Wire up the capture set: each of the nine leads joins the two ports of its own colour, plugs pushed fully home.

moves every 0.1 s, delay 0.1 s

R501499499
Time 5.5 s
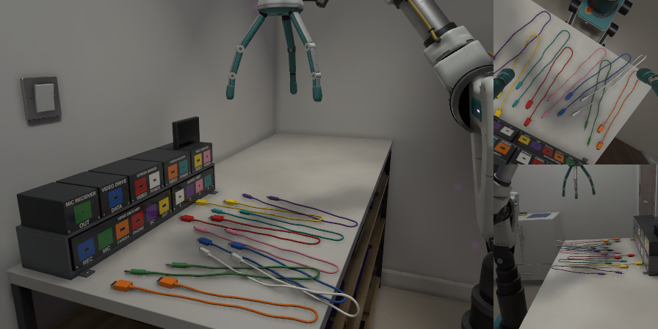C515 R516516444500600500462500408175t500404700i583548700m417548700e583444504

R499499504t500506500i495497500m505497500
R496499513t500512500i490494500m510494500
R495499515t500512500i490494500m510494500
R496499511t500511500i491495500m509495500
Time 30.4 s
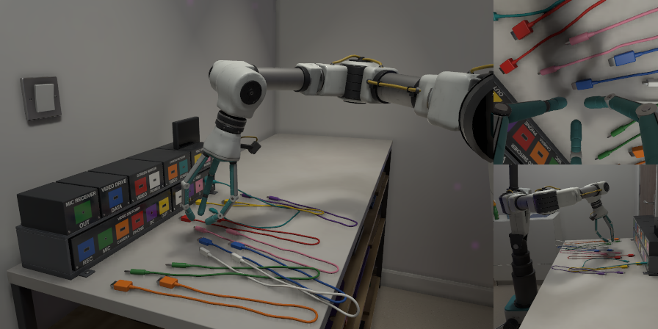C515 R473581446468594506508509401027t500480700i517510699m483510699e563512496

R487501443500495500500e461499480
R488504455500497500500e468501482
R489506468e476503486
R493505481e487502492
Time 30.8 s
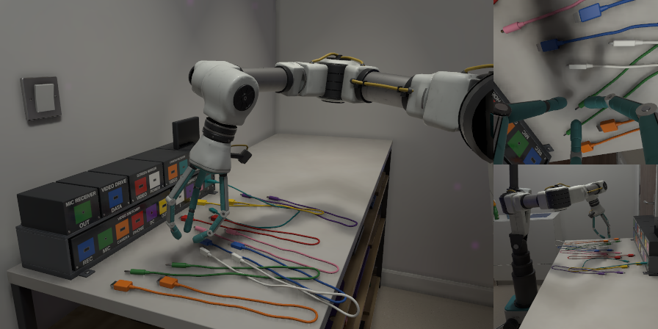C515 R469583428468595505514510401027t500480700i517510699m483510699e551511489

Re496503498
hold
hold
hold
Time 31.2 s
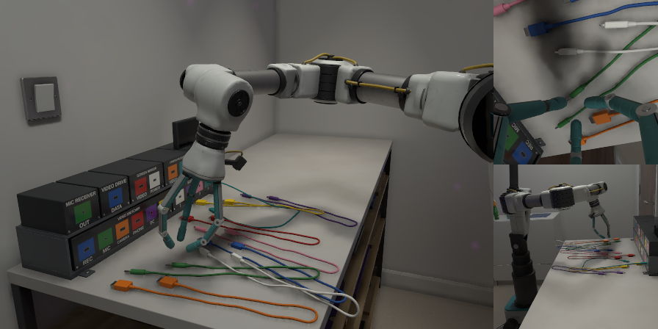C515 R468584425468595504514509401027t500480700i517510699m483510699e549512488

R500506499499499495500
R500513499499499491500
R499521500499499489500
R499523499499499490500
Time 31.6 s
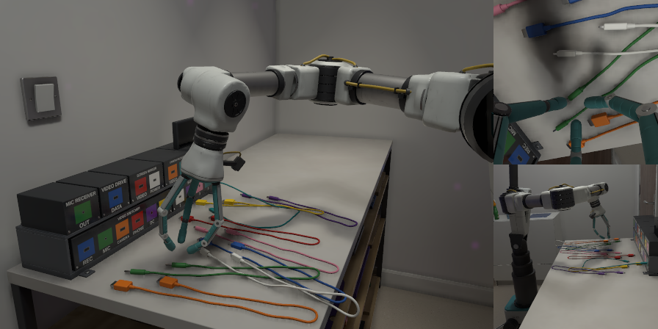C515 R468586425472596503515508401027t500480700i517510699m483510699e548513488

R500521499
R501518499
R501517499
R501516499500500500500t500503500i498499500m501499500
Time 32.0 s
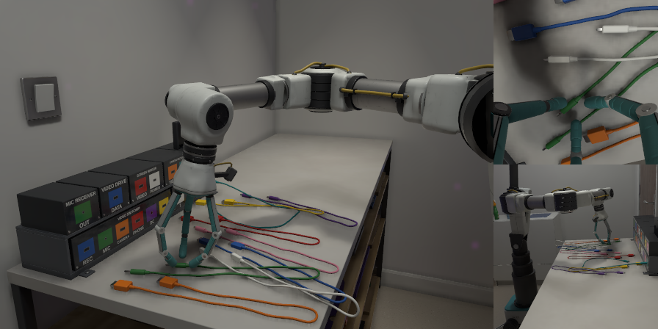C515 R468594425481598502517505402027t500480700i517510699m483510699e545517486

R500512499t500505500i497498501m503498500
R499511500t500505500i500500502
R499510500t500505500i501501503m503498500
Rt500505500i501500503m503498500
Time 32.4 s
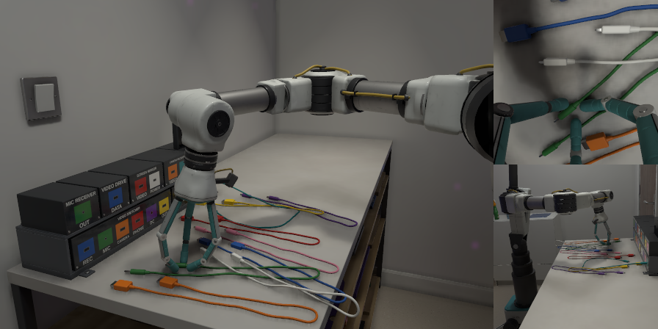C515 R468596425481598502516505401018t500483699i510507697m485509699e545518486

Rm503498500
Rt500505500i501499502m503498500
Ri501499502m503498500
Rt500500501i501499502m503498500
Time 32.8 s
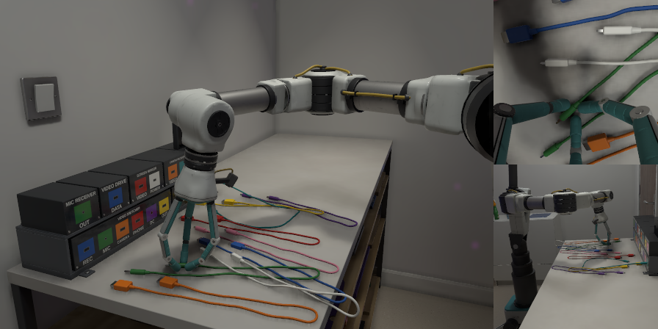C515 R468596425481598503516506402012t500485699i507506697m489507699e544518486

Rt500499500i501499502m503498500
Ri500499502m503498500
R500510498m503498500
Rt500499500i500500502m504498500
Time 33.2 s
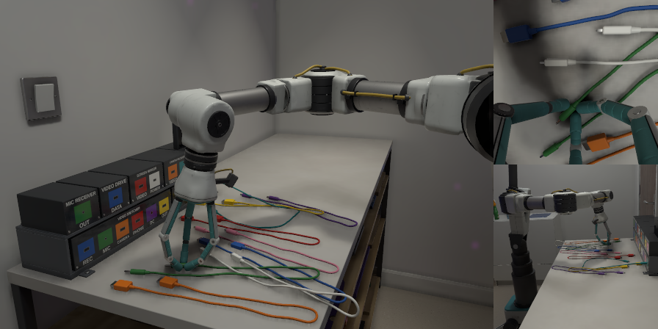C515 R468596425481598503516506402009t500483699i505503697m492504699e544518485

Ri500500502
Ri500500502
Rt500499501i499500502m504499501
Rt500499501i499500502
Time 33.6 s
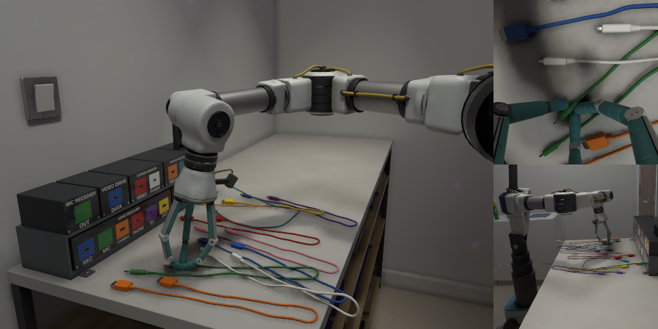C515 R468596425480598502516506402007t500482699i504502698m493503699e544518485

Ri499500502
Rt500501500i501501501m502500500
Rt500506498i495498498m508497497
Rt500511496i489495495m514494494
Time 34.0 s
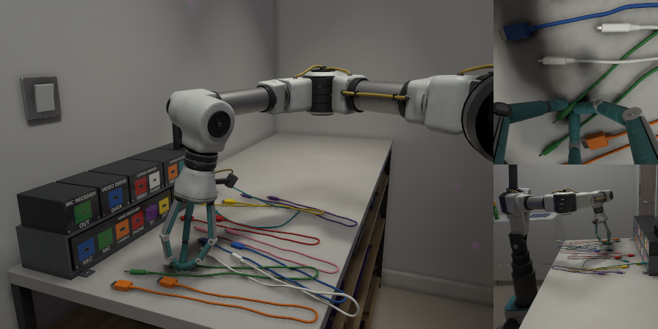C515 R468596425480598502516505402006t500482699i503501698m493502699e545518486

Rt500512496i487493494m517492493
hold
hold
R501500501
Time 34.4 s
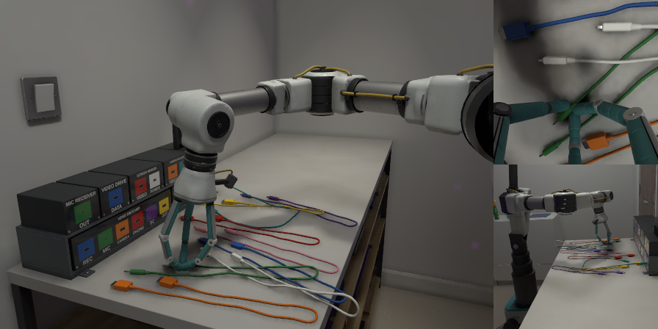C515 R468596425480598502517505402003t500484698i502501697m494501698e545518486

R500491500
R495485497
R488480490501501500500m515493494
R476483481505504500500t500506499i492496497m510496496e472486476
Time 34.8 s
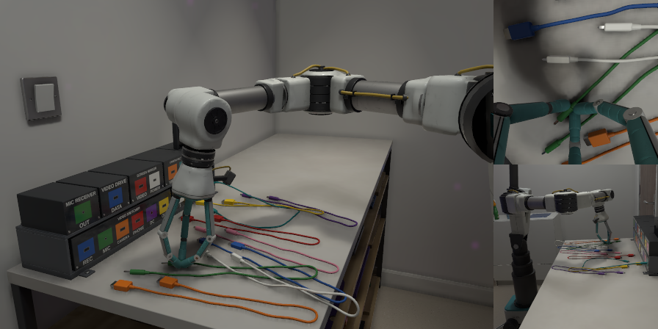C515 R466593424481598502516505401003t500485698i503501698m495502699e543517485

R465489473509507500500e457486460
R456495468513511499500e446485443
R453497465516513499500i490495496m511495495
R452498464517515499500t500508497i489494495m513494494
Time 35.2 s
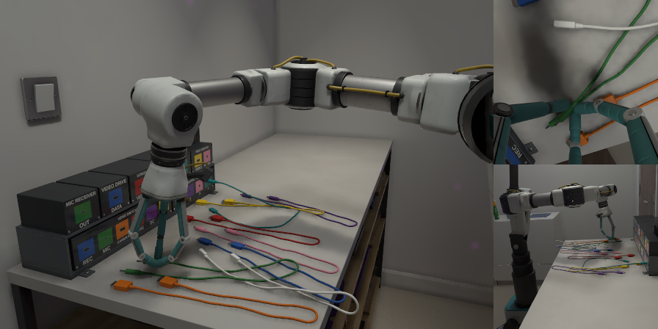C515 R453590416483597516506517402004t500485698i503502698m495502699e527512467

R452500465518515500500t500509497i487493495m514493494
R454502467516513500500t500510497i487493494m515492494
R458504470513511501500i486493494
R468508477509507501500
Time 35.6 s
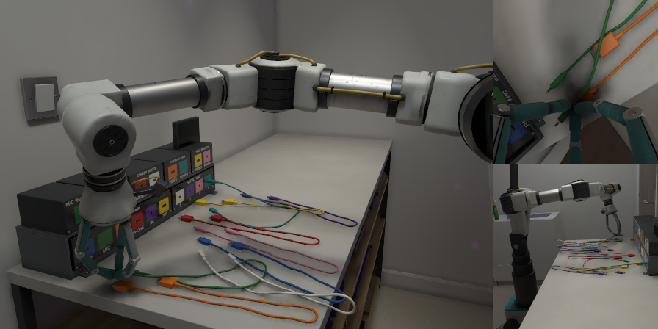C515 R437591406489592536491536407003t500485698i504501698m495502699e511511438

R479511485t500508498i488494495m512494494
R489509493t500504499i489496496m512495495
Rt500504499i487496495m514495494
Rt500496503i500503502m502502501
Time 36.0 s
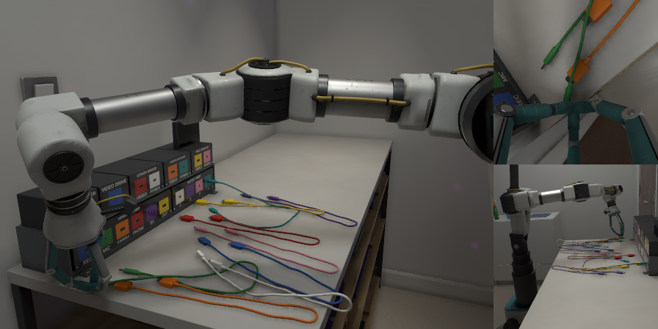C515 R431594402490591541488540409000t500490697i503499698m495500699e509514428

Rt500499503i499502502m503502501
Rt500500502
R501499499t500503500i503504499m497503499
R501495500499497501500t500496500i508506499m492506499
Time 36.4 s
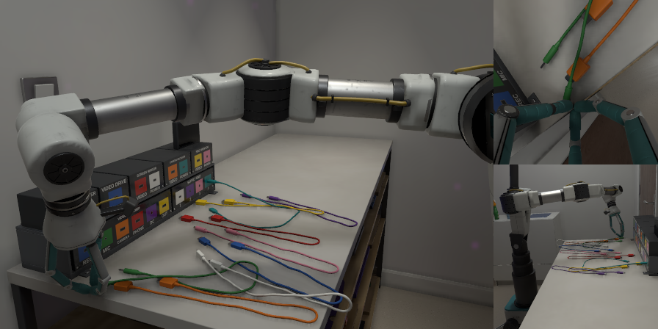C515 R431594402489591541488539409002t500489700i505502700m495502700e509514428

R502490500496493501500t500491500i512508499m488508499
R503486502493489502500i510506500
R503486502491485503500
R504488504490483503500
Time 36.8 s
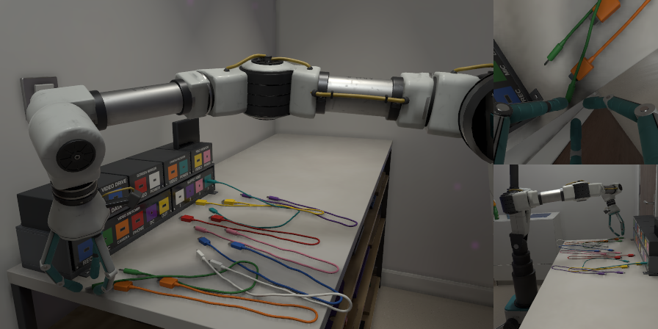C515 R431591402485592535495535406026t500481700i516509699m483510699e510512433

R504489504490481503500
R504490505489481503500
R504490505489481504500
R504490506489481504500
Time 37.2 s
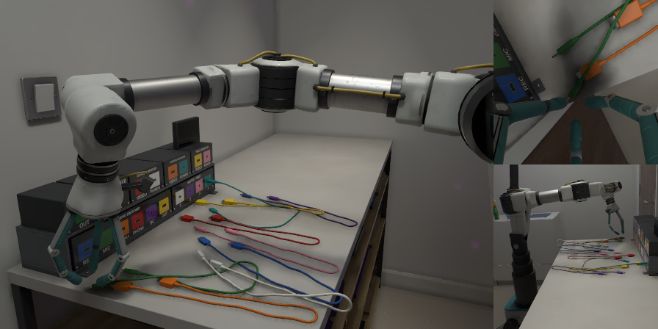C515 R432588403474595517517522404027t500480700i517510699m483510699e517511451

R505491507489481504500
R506492509490482503500
R507493510491485502500
R506494508494489502500
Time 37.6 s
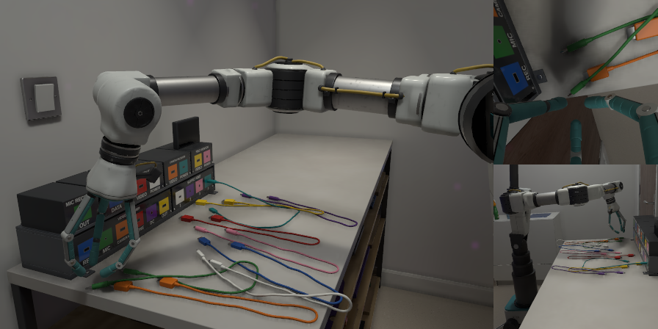C515 R433585405469595499537511408027t500480700i517510699m483510699e524514464

R503496504
hold
hold
hold
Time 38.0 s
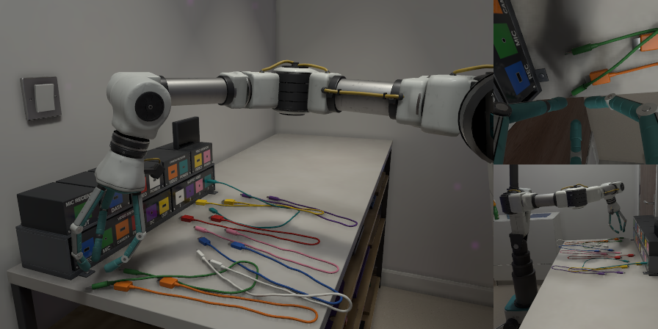C515 R434584406468594495541509409027t500480700i517510699m483510699e526515467

hold
R499503499501502493500t500498500i501501500m499501500
R498507498502504486500
R497512497502506480500i501501500
R497514497503506480500
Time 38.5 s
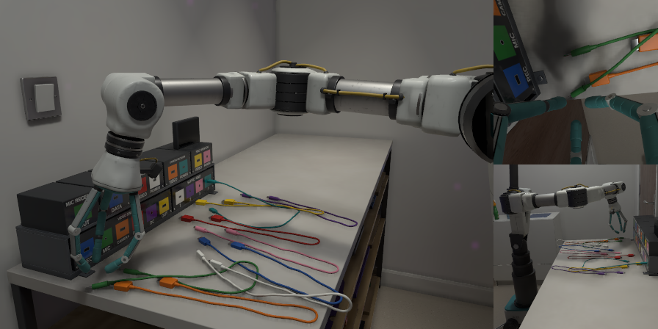C515 R434586407477597496540506408030t500478700i518511699m482511699e521516460

R498517498502504485500
R500519498
R501519499
R502516500
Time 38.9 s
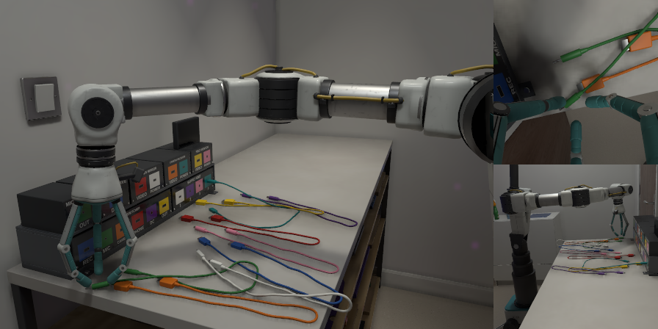C515 R434592406493600499536501407030t500478700i518511699m482511699e517519452

R505509500
R509503501t500502500i499499500m501499500
R509501502t500505498i495497499m505496498
R505500502t500511497i489493497m513492496
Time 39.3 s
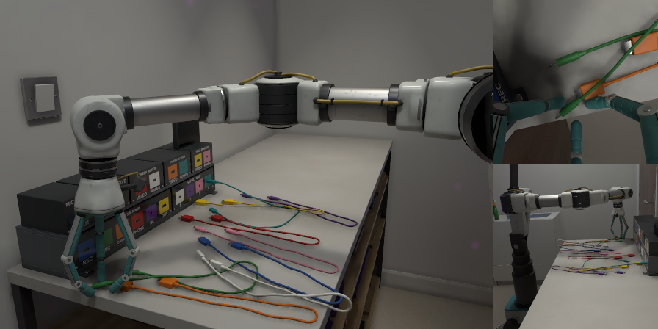C515 R435596407493600499536502407029t500479700i516510699m482511699e517520453

R502499501t500499500i503500501m500500501
R500497499t500496501i506502502
Rt500496501i501500502m498501502
Rt500499500i498499501m504498500
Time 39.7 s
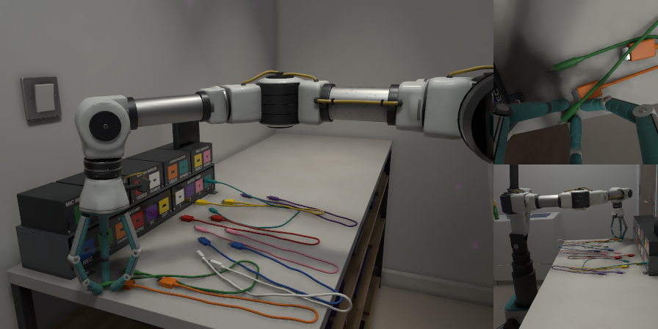C515 R436596407493600499536502407024t500480699i515508699m484509700e518520455

Rt500499501
Ri496498500m504498500
Ri496498500m504498500
Rm504498500
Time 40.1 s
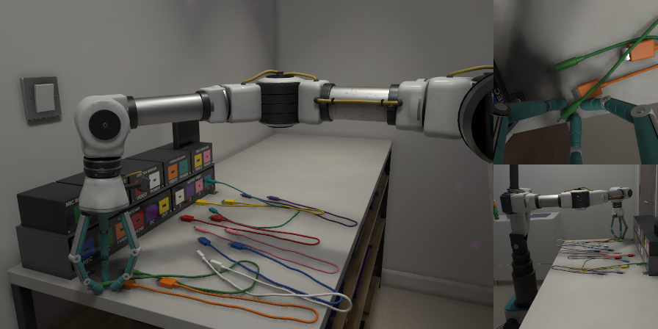C515 R436595407493600499536502407017t500479700i511506699m490506699e518520455

Ri496498500m504497500
Ri496498500m504497500
Ri496498500m504497500
R501499499i496498500m504498500
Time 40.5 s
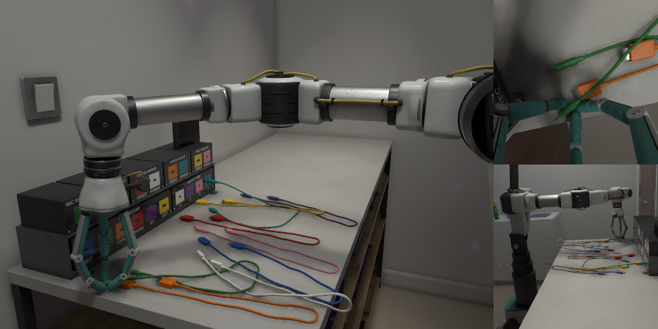C515 R436595407493600499536502407010t500479700i506504699m494503699e518520455

Rt500505499i496498499m504498499
Rt500512497i488493495m512494495
Rt500506500i497498500m503499500
Rt500504499i493496497m507497497
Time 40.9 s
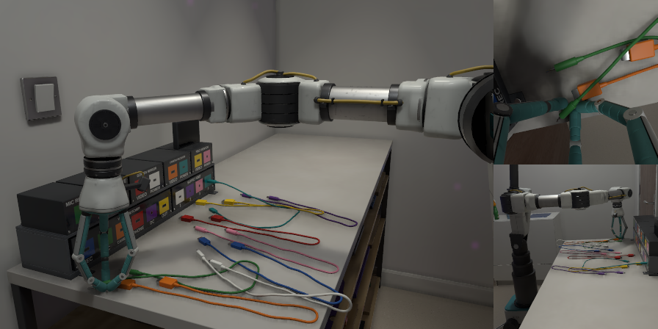C515 R436595407493600499536502407005t500483699i505503700m496502700e518520455

Rt500509496i485492493m515492493
Rt500516493i478487488m522487488
hold
Rt500515495
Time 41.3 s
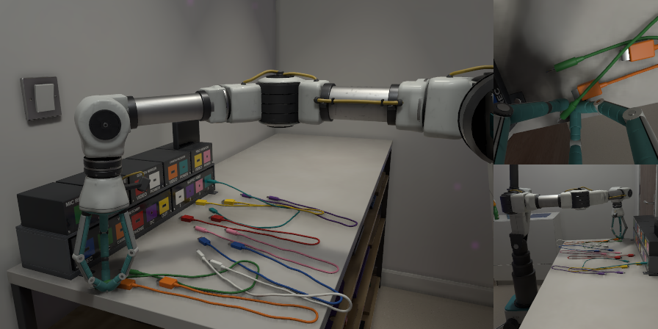C515 R436596407493600499536502407004t500484698i504502699m497501699e518520455

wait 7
R501499500
hold
hold
hold
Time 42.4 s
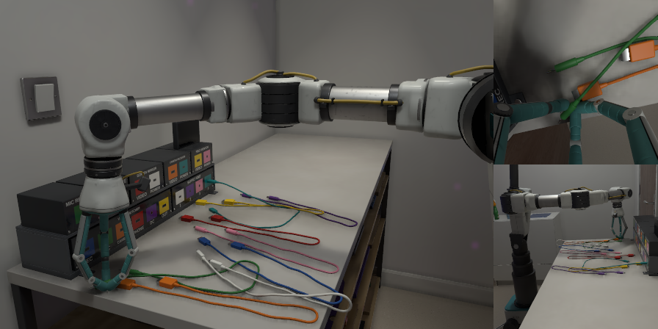C515 R436596408493600499536502407003t500484698i504502699m497501699e518520455

hold
Rt500507498i489494495m511494495
Rt500499500i500500501m500500501
Ri501500500m499500500
Rt500499500i501501500m499501500
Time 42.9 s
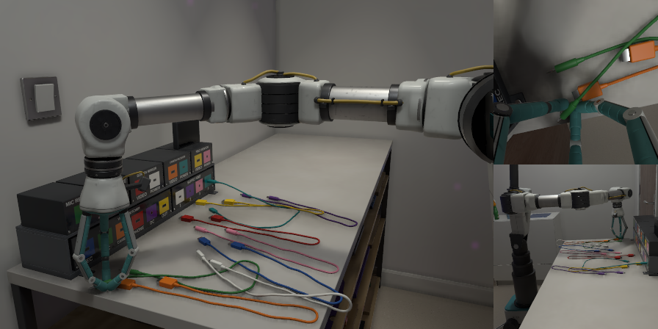C515 R436595408493600499536502407007t500482699i506503700m495502700e518520455

Rt500499500i502501499m499501499
Rt500498499i502501499m498501499
Rt500493500i508504500m492505500
Ri509505500m489506500
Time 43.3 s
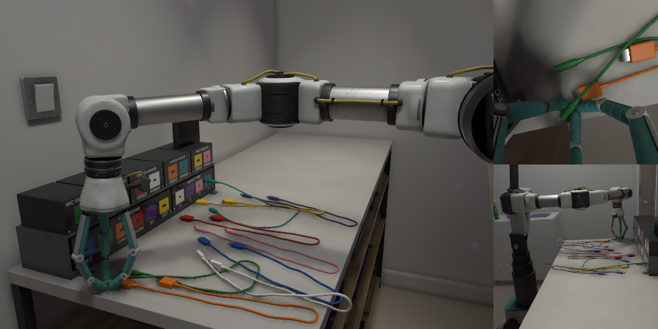C515 R436596408493600499536502407013t500479698i509505699m492504699e518520455

Rt500496501i508505500
Rt500501501i505503500
Rt500503501i503502501m499501500
Rt500504500
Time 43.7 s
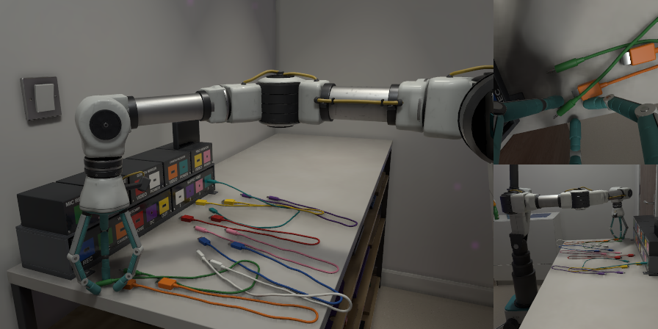C515 R436595408493600499536502407028t500477699i516509699m484509699e518520455

R502499499t500504500i502502501
R504499500t500503500
R504499500t500502500
R503499500
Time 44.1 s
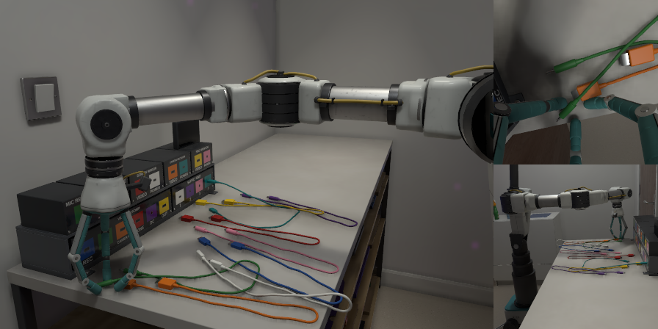C515 R437595408493600499536502407025t500480699i516510699m484509699e518520455

Ri503500500
hold
hold
hold
